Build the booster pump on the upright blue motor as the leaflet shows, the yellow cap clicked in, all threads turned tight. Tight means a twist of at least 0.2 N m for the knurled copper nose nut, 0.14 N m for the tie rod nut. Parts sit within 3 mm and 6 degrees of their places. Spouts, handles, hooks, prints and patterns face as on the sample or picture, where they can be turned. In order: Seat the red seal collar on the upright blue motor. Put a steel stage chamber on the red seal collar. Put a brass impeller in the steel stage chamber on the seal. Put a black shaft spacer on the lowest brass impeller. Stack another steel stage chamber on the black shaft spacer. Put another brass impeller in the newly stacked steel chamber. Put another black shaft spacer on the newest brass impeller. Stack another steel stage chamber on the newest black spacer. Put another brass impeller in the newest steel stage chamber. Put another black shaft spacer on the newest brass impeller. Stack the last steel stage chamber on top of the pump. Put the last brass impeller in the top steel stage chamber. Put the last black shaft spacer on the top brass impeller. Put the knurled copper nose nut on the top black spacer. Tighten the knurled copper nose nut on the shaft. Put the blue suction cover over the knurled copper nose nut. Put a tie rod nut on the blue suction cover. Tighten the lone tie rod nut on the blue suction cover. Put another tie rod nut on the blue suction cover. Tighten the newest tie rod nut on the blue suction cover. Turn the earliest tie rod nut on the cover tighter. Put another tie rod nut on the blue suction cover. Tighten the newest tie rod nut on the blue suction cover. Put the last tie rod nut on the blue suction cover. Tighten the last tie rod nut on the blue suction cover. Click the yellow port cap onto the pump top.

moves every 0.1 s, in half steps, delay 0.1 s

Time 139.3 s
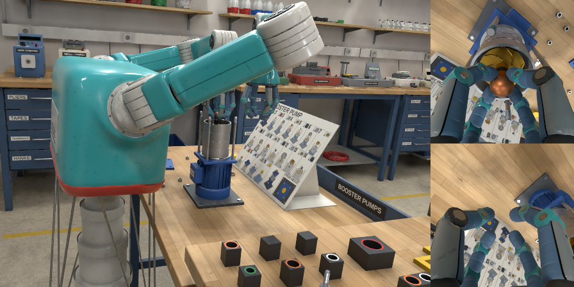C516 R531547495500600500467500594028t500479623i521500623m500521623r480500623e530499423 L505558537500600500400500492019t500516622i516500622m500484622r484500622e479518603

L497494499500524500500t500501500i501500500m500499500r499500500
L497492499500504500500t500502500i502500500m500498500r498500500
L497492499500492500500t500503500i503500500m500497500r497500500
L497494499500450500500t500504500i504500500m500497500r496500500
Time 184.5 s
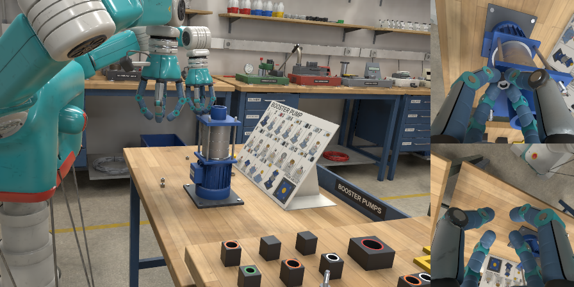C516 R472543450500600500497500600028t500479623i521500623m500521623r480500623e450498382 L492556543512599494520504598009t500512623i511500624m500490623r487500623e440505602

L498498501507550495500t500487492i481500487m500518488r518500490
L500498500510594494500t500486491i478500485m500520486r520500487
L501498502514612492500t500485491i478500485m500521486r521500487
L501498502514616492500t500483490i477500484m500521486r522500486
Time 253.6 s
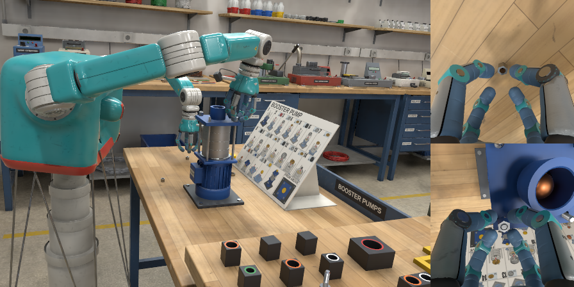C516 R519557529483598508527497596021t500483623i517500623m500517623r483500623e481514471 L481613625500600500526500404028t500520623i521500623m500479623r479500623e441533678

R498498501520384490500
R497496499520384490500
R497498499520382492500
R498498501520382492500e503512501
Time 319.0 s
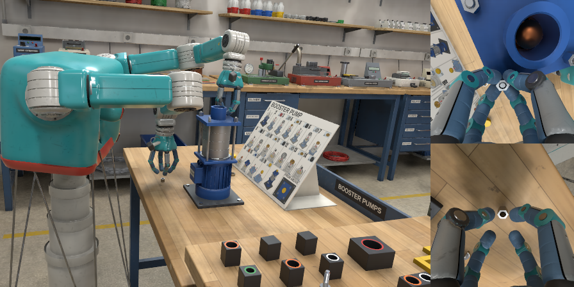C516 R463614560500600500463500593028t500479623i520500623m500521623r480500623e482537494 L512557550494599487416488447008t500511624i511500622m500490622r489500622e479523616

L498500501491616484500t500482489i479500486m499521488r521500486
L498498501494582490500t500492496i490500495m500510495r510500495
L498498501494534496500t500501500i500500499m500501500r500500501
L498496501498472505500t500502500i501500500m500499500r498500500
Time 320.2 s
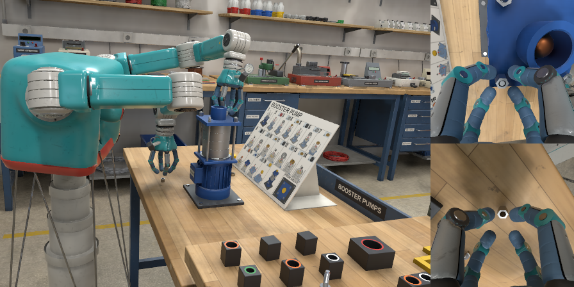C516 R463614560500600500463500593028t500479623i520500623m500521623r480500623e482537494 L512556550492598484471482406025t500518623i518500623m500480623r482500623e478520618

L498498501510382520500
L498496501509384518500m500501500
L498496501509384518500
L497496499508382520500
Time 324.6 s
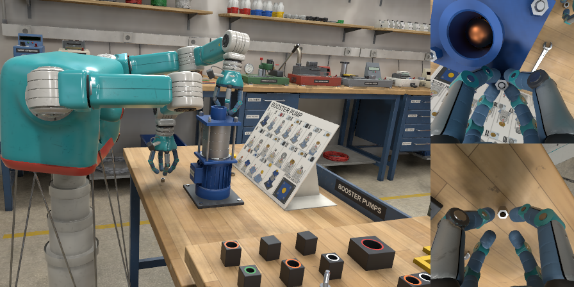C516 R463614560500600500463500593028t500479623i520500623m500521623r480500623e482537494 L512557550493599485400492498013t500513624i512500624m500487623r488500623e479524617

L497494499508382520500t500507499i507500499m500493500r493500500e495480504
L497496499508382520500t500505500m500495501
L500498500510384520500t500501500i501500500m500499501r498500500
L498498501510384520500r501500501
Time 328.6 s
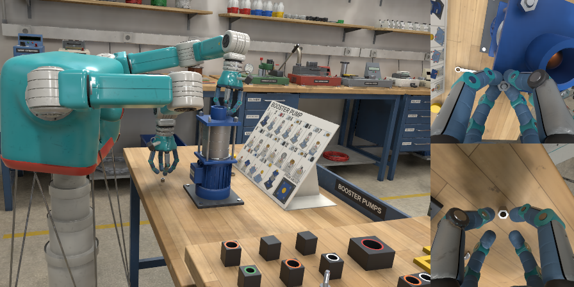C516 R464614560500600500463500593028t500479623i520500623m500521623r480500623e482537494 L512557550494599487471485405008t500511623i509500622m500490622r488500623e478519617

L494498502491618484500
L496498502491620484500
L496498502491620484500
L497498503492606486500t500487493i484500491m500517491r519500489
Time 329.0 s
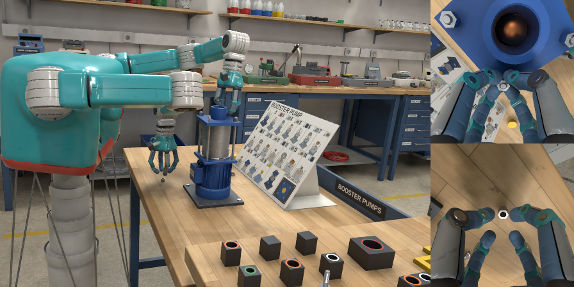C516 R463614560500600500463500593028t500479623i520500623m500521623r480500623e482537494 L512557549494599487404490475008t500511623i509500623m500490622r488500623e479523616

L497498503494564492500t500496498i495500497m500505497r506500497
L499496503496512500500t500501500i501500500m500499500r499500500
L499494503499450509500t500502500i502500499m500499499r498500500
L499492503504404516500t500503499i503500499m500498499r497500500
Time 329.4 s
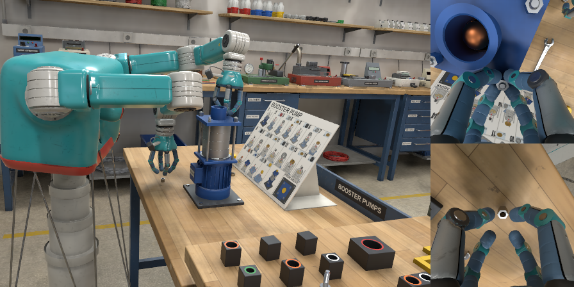C516 R463614560500600500463500593028t500479623i520500623m500521623r480500623e482537494 L512557549493599485401495512011t500512623i511500623m500488622r488500623e479524616

L498492501506386519500t500504499i504500499m500497499r495500500
L497494499508384520500t500506500i508500499m500493500r494500500
L498498501508382520500i507500500m500494501
L497498499510382520500t500500501i502500501m500498502r499500501
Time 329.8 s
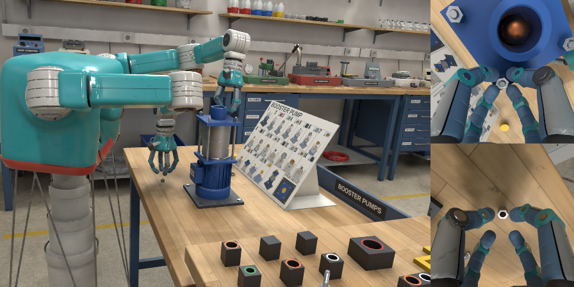C516 R463614560500600500463500593028t500479623i520500623m500521623r480500623e482537494 L512556550492598484431483430021t500518623i517500622m500483622r482500623e479522618

L497496499510384520500r501500500e494482502
L497496499510384520500
L498498501508382520500m500501500r501500500
L498498501508382520500
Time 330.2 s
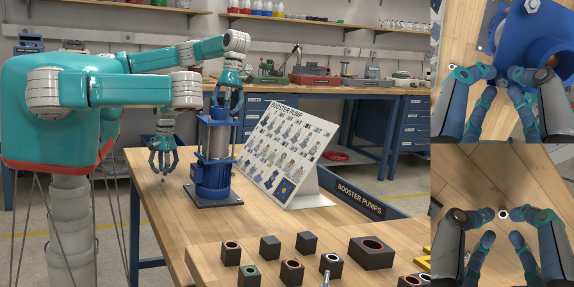C516 R463614560500600500463500593028t500479623i520500623m500521623r480500623e482537494 L512556550492598484501484401022t500517623i518500623m500482624r482500623e478519618

L498496501510384520500
L497496499510384520500
L497496499510384520500e493478499
L499498498509382518500
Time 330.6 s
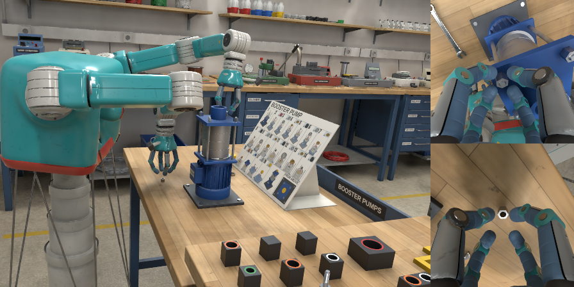C516 R463614560500600500463500593028t500479623i520500623m500521623r480500623e482537494 L512556550492598484578496438021t500517623i517500623m500483623r484500623e477516618

L498498496510382520500r497500501
L497498499510382520500
L498496501510382520500
L498498501510382520500t500494500i495500500m500505500r505500500
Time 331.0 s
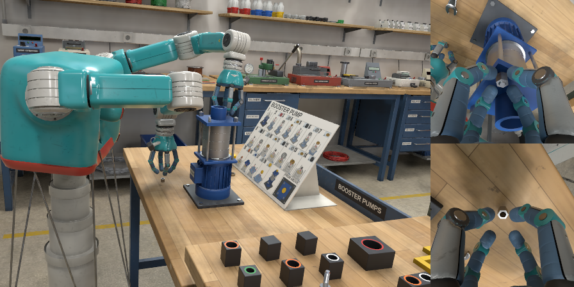C516 R463614560500600500463500593028t500479623i520500623m500521623r480500623e482537494 L512556550492598484594513532021t500517623i517500623m500483623r483500623e475510617

L498500501511384517500
L498502501511394515500t500494500i494500500m500506500r506500500e490474491
L497500499507436508500t500498500i494500500m500506500r506500500
L497502499505478502500t500500499i494500499m500501499r506500499
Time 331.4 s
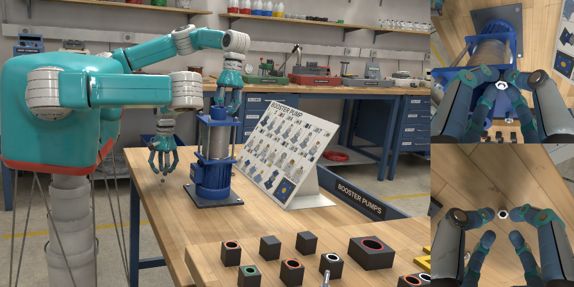C516 R463614560500600500463500593028t500479623i520500623m500521623r480500623e482537494 L512557550493599485546517587013t500512624i513500624m500486624r487500624e474506616

L497502499t500498499i498500499m500504498r503500499
Lt500490495i488500493m500513493r512500493
Lt500484491i480500486m500522486r521500486
Lt500481488i474500481m500528481r526500481
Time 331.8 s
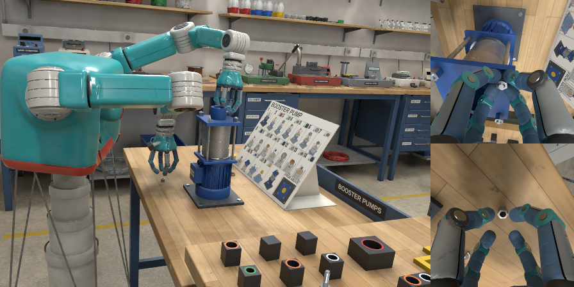C516 R463614560500600500463500593028t500479623i520500623m500521623r480500623e482537494 L512557550493599486537515592010t500511623i511500623m500487624r489500624e473505616

L497500499499512498500t500482489i475500483m500527482
L497498499497554493500
L497498499494596485500r525500483
L497498499491614484500
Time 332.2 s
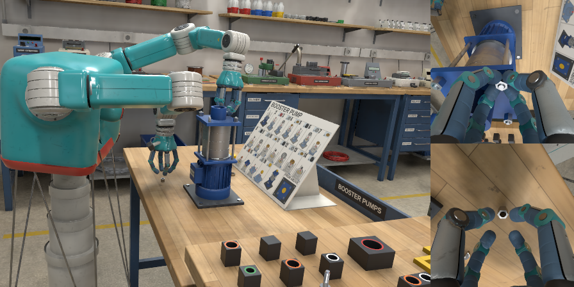C516 R464614560500600500463500593028t500479623i520500623m500521623r480500623e482537494 L512557550493599487561515578008t500510623i510500623m500488623r489500623e474506616

L497498499491618484500
L497498499491618484500
L497498499491618482500i477500484r526500481
L497498499491618482500
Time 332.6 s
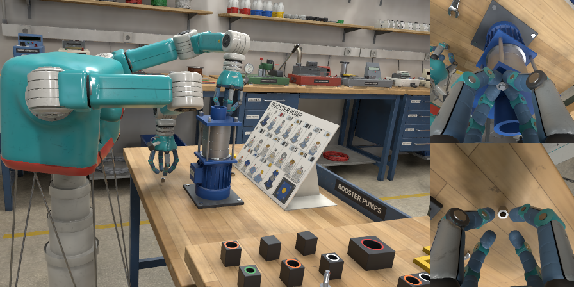C516 R464614560500600500463500593028t500479623i520500623m500521623r480500623e482537494 L512557550493599486600507501008t500510623i509500622m500488623r489500624e476511617

L497498499492618481500
L497498497492618481500
L496498500491616484500
L496498500491618484500i478500485m499525484
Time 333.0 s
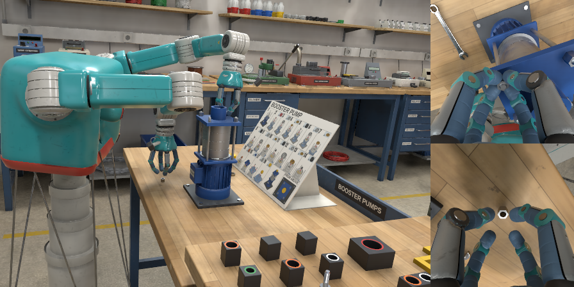C516 R464614560500600500463500593028t500479623i520500623m500521623r480500623e482537494 L512557550494599487564494424008t500510623i509500622m500489623r489500623e477515617

L496498500491618484500
L496498500491616482500
L498498501491616482500
L498498501491618484500i476501484m499524485r525501482
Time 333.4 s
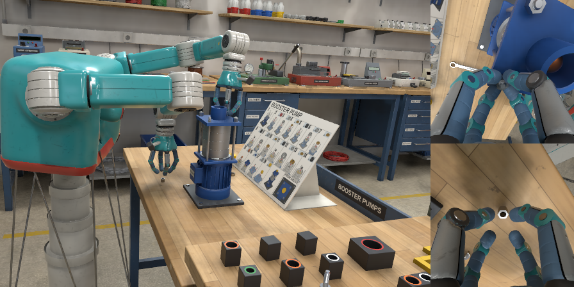C516 R464614560500600500463500593028t500479623i520500623m500521623r480500623e482537494 L512557550494599486481485403008t500511623i510500623m500489622r490500623e478519617

L498498501491618484500
L498498501491616484500
L498498501491618482500
L498498501491618482500
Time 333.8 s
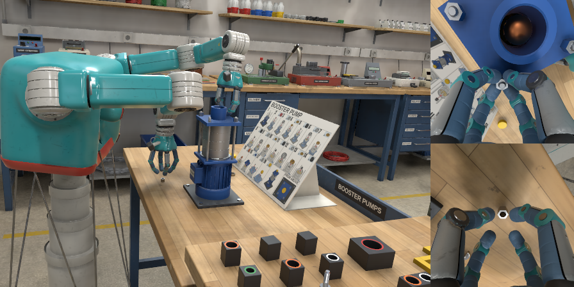C516 R463614560500600500463500593028t500479623i520500623m500521623r480500623e482537494 L512557550493599486412488454008t500511623i511500623m500489622r490500623e479522617

L498498501492606486500t500486492i482501489m500517491r518501489
L499496498494564492500t500496498i494500497m500505498r505500498
L499494498497512499500t500501500i501500500m500499500r499500500
L497492499499450509500t500502500i502500500m500498500r498500500
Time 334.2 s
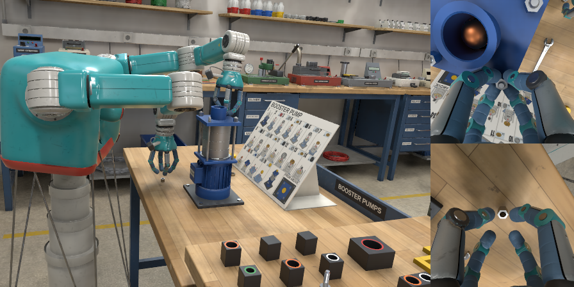C516 R463614560500600500463500593028t500479623i520500623m500521623r480500623e482537494 L512557550493599486401495511011t500512624i512500624m500488623r489500623e479524617

L497492499502404516500t500503499i503500499m500497499r497500499
L497492499506386519500t500505499i504500499m500496499r497500499e496484506
L498494501508384520500t500507500i507500500m500493500r493500500e495480504
L498498501510384520500i506500500m500495500
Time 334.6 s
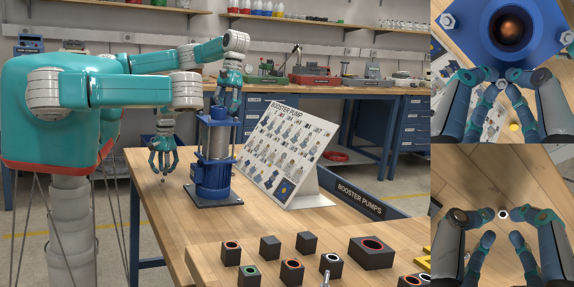C516 R463614560500600500463500593028t500479623i520500623m500521623r480500623e482537494 L512556550493598484417485447017t500516623i515500623m500485622r485500622e479522617

L498498501510382520500t500501500i501500500m500499501r498500501
L498498501508382520500i499500500
L499498498508384520500t500499500
L497496499510384520500
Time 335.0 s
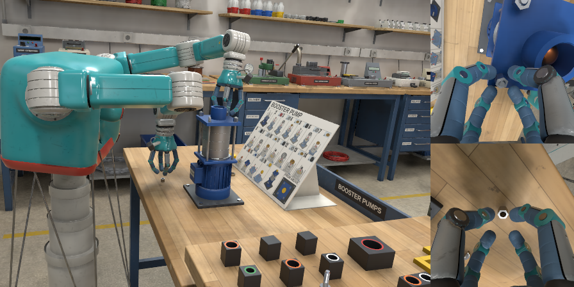C516 R464614560500600500463500593028t500479623i520500623m500521623r480500623e482537494 L512557550492598483501484401022t500518623i518500623m500482623r482500623e478519618

L497496499510382520500
L498498501510382520500
L498496501510384520500
L498496501510384520500
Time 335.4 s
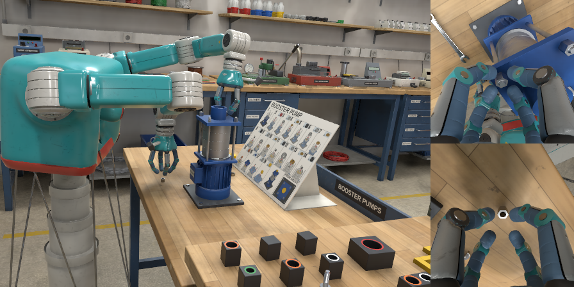C516 R463614560500600500463500593028t500479623i520500623m500521623r480500623e482537494 L512556550492598484571494430021t500517623i517500623m500483623r482500623e477516618

L498498496508382519500e493476499
L498498496510382520500
L497496499510384520500r497500501
L498498501510384520500
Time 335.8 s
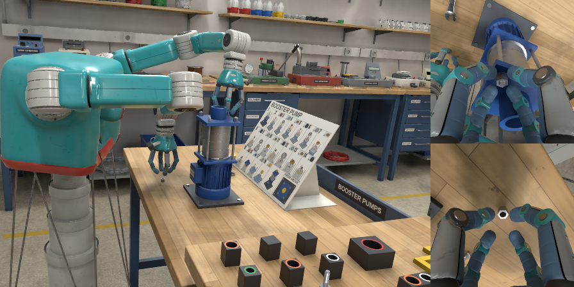C516 R463614560500600500463500593028t500479623i520500623m500521623r480500623e482537494 L512556550492598484597511521021t500517623i517500623m500483623r483500623e475510617

L498498501510382520500t500495500i495500500m500505500r505500500
L498500501511382517500
L498500501512394514500t500495500i495500500m500506500
L497502499507436508500t500495500i495500500m500506500r506500500
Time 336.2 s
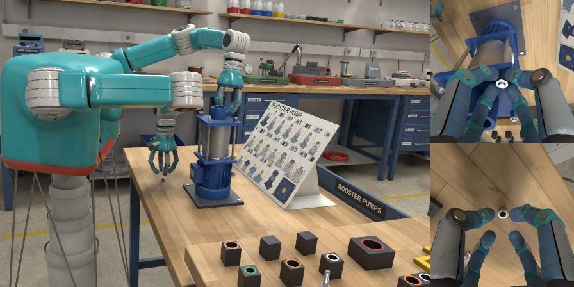C516 R463614560500600500463500593028t500479623i520500623m500521623r480500623e482537494 L512557550493599485546516587013t500513623i513500623m500487624r486500623e474506616

Lt500495500i495500500m500500499r501500500
L498500501502498499500t500499499i497500498m500503498r503500498
Lt500493495i487500492m500514492r513500492
Lt500487491i479500485m500524485r523500485
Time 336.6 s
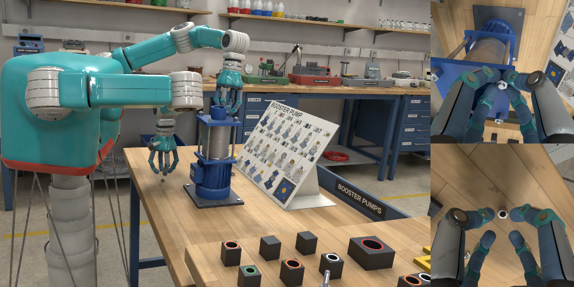C516 R463614560500600500463500593028t500479623i520500623m500521623r480500623e482537494 L512557550494599486538515591010t500511623i512500623m500488623r487500623e473505616

Lt500484490i475500483m500527482r526500483
L497498499500500500500i476500484
hold
L497498499498528496500t500480486i470500476m500533473r532500475
L497496499494574492500t500479485i468500474m500535471r533500473
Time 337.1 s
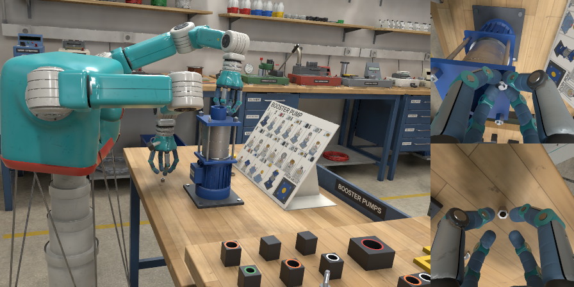C516 R463614560500600500463500593028t500479623i520500623m500521623r480500623e482537494 L512557550494599486538515591008t500509622i510500622m500489623r489500623e473505616

L497496499492602486500t500478484r533500472
L497496499491610484500
L497496499493612483500
L497496499493612483500
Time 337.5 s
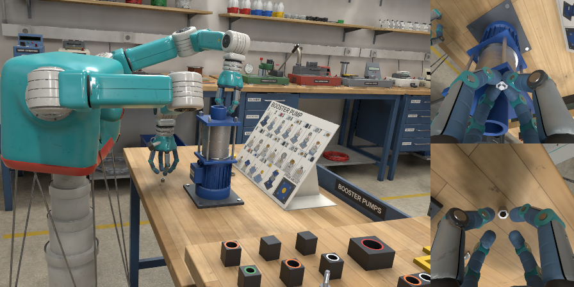C516 R464614560500600500463500593028t500479623i520500623m500521623r480500623e482537494 L512557550493599486587513547007t500509622i510500622m500489623r489500622e475509616

L497496499491612484500
L497496499491612484500
L497496499491612482500
L496496500491612482500
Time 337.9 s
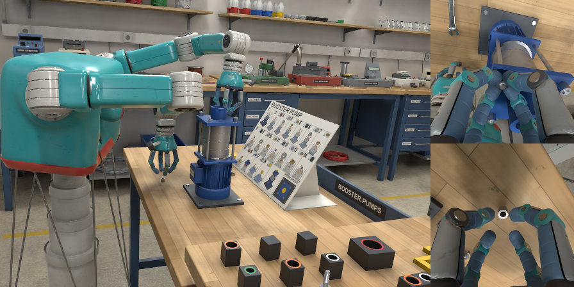C516 R464614560500600500463500593028t500479623i520500623m500521623r480500623e482537494 L512557550493599487594502466007t500510622i510500622m500489623r489500623e476514616

L496496500491612484500
L497496499491612484500
L497496499491612484500
L497496499491610484500
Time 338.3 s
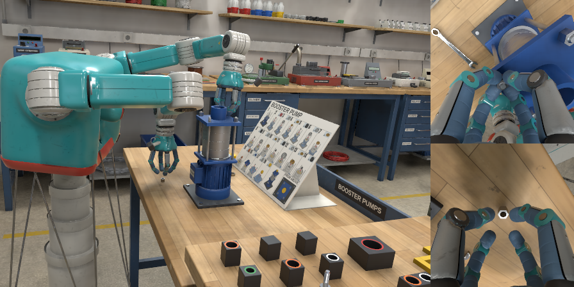C516 R464614560500600500463500593028t500479623i520500623m500521623r480500623e482537494 L512557550493599487527489404007t500510622i510500622m500490622r489500622e478518617

L497496499491612484500t500477483m499533473r533499472e501506502
L497496499491612482500
L497496499493582488500
L497496499496538495500
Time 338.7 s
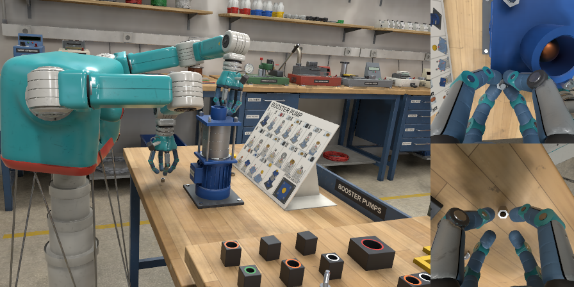C516 R464614560500600500463500593028t500479623i520500623m500521623r480500623e482537494 L512557550494599487456485411007t500511623i510500622m500490622r490500622e478519617

hold
hold
L497494499498502501500t500482488i476500483m500525483r524500483
L498492501496506502500t500495497i492500496m500508496r508500496
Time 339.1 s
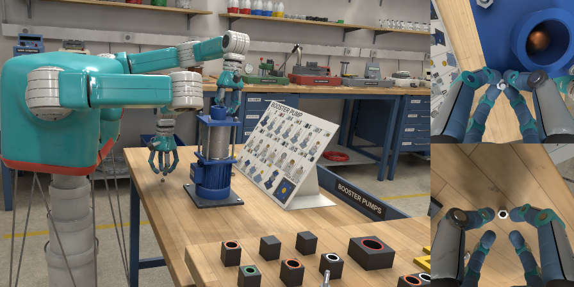C516 R464614560500600500463500593028t500479623i520500623m500521623r480500623e482537494 L512557550493599487442485420008t500511623i510500622m500490622r490500622e478520617

L497492499492530497500t500501500i501500500m500499500r499500500
L497492499493552492500t500496498i495500498m500505498r504500498
L497496497503540492500t500486492i480500488m500520488r519500489
L496500495514516492500t500477485i469500476m500533475r531500477
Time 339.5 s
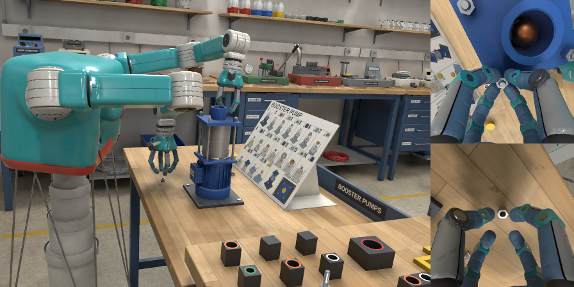C516 R463614560500600500463500593028t500479623i520500623m500521623r480500623e482537494 L512557550493599485424485437011t500512623i512500623m500487623r488500623e478521617

L496500495514504492500t500475482i466500471m500535470r533500472
L495502498508500494500i468500472r533500472
Lt500477483i469500474
L496500500
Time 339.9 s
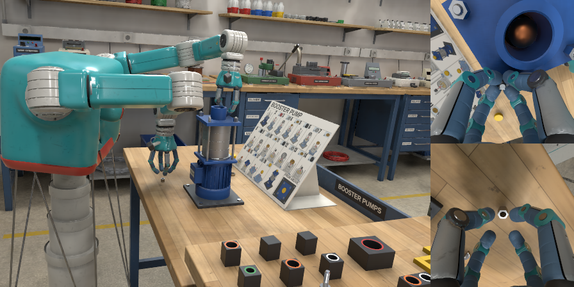C516 R464614560500600500463500593028t500479623i520500623m500521623r480500623e482537494 L512557549497600493421494438008t500510622i509500622m500489622r489500622e478519614

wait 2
L496500500502514499500
L496500500501530497500
L496500500499536498500
L497500499497536499500
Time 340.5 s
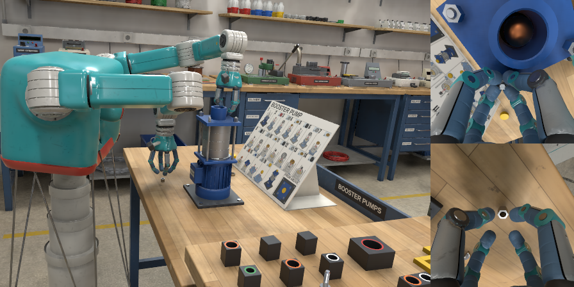C516 R464614560500600500463500593028t500479623i520500623m500521623r480500623e482537494 L512557549498600494415495447008t500510622i509500622m500489622r489500622e478519614

L497500499499536498500
L497500499499536498500
L498496501500488500500t500479485i468499472m499534471r533499472
hold
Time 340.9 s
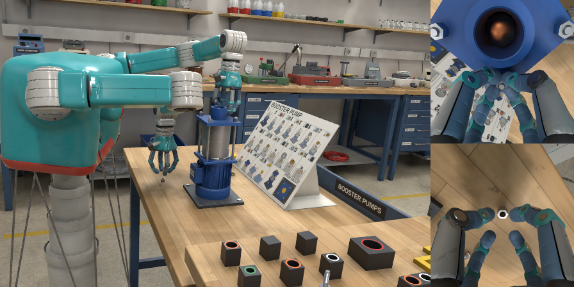C516 R463614560500600500463500593028t500479623i520500623m500521623r480500623e482537494 L511557549497600494404495472007t500508621i510500622m500488623r489500622e478520614

L503498501t500482487i468499472m499536470r533499472
Li468499473m499536470r533499472
Li468498473m499536470r533498472
L503498501500504500500i468498473m499536470r533498472
L505498502500518500500i468498473m499536470r533498472
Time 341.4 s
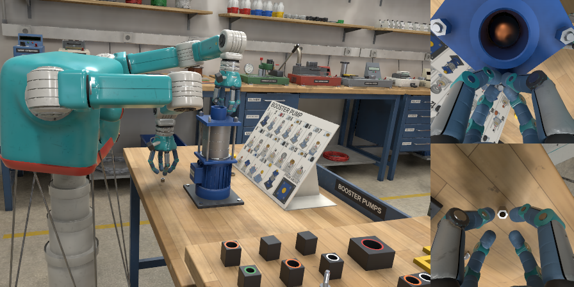C516 R463614560500600500463500593028t500479623i520500623m500521623r480500623e482537494 L511557549497600494408495461007t500507621i510500622m500487623r490500622e478520614

L506498504497528499500t500482488i468498473m499536470r533498472
L506498504497532497500i468497473m499536470r533497473
L506498504498532496500i468497472m499536469r533497472
L507498501498532496500i468497472m499536469r532497472
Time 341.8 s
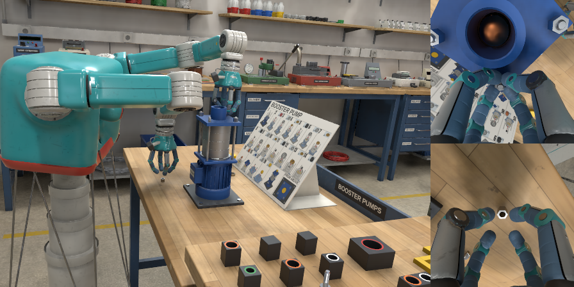C516 R463614560500600500463500593028t500479623i520500623m500521623r480500623e482537494 L511557549496600493402495479007t500507621i510500622m500487623r490500622e479520614

L508498503496528500500t500490494i480498487m499523486r520498487
L509496505484516504500t500499499i498500499m500503499r502500499
L509494505481504508500t500501500i501500500m500499500r499500500
L508494503487500505500t500502500i502500500m500498500r498500500
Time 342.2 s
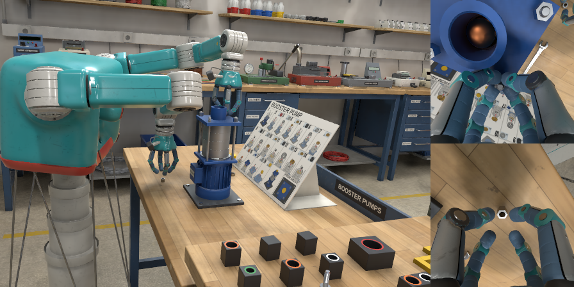C516 R463614560500600500463500593028t500479623i520500623m500521623r480500623e482537494 L511557550494599489400494498008t500508622i511500623m500487623r489500622e479522616

Lt500502499i502500499m500496500r497500500
L501496502498498501500t500505499i506500499m500494500r495500499
L501496502t500506499i506500500r494500500
Lt500507500
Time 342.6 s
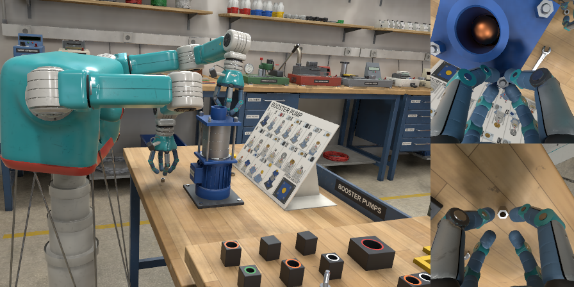C516 R463614560500600500463500593028t500479623i520500623m500521623r480500623e482537494 L512556550492598483400491499018t500515622i515500622m500483623r485500622e479523617

Lt500504501i503500501
R498506501500504500500
R498526501500510500500
R498536501500510500500t500506500i496500500m500495500r505500500
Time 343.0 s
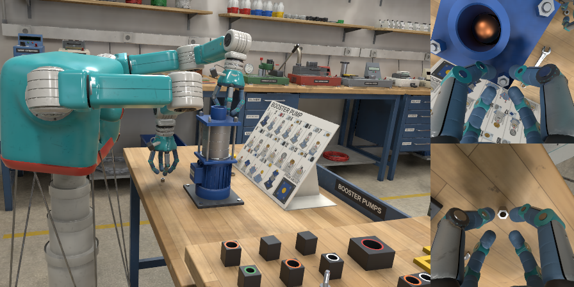C516 R463614560500600500464500593028t500479623i520500623m500521623r480500623e482537494 L513556550492598483400491498026t500520623i519500623m500481623r481500623e479523617

R498530501500506500500
R498518501t500506500i495500500
Rt500506500i495500500m500495500r505500500
Rt500506500i495500500m500495500r505500500
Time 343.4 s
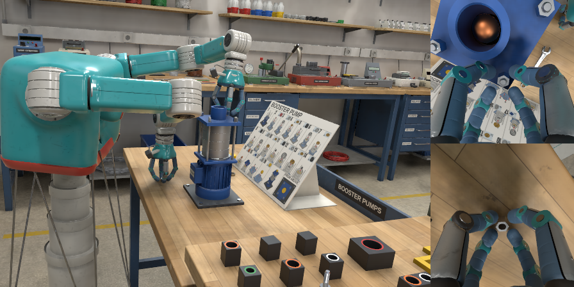C516 R463621560500600500469500595019t500485624i517500623m500517623r484500623e481542495 L513556550492598483400491498026t500520623i519500623m500481623r481500623e479523617

Rt500506500i495500500m500495500r505500500 L498498501
Rt500506500i495500500m500495500r505500500
Rt500501499i499500500m500500499r505500500
R497500499t500504498i496500498m500495498r504500498
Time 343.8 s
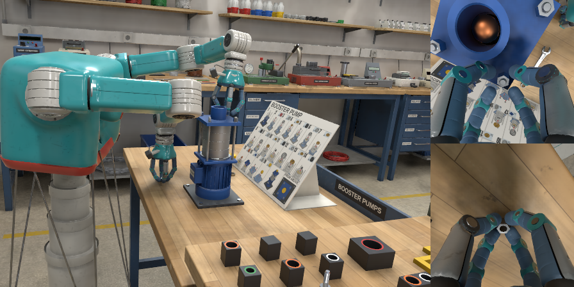C516 R464621560500600500469500595011t500490624i513500624m500514624r488500624e481542495 L512556550492598483400491498026t500520623i519500623m500481623r481500623e479523617

Rt500509495i489500494m500488494r510500494
Rt500513493i482500490m500481490r516500490
R498486501t500514491i481500488m500480488r517500489 L499486503500498500500t500508500i509500500m500492500r492500500
R500462500t500513492 L499464507500494500500t500516500i517500500m500483500r483500500
